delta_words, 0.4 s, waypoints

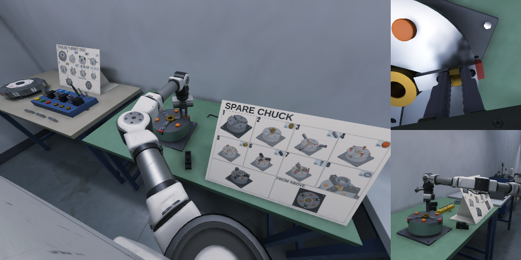R -70 486 630, 0 100 1, 99 0 16, 15. Base. Camera 614, 0 70 72, 100 0 0

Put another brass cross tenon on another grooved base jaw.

R up 7 tipaway 0 open 13 B500500500
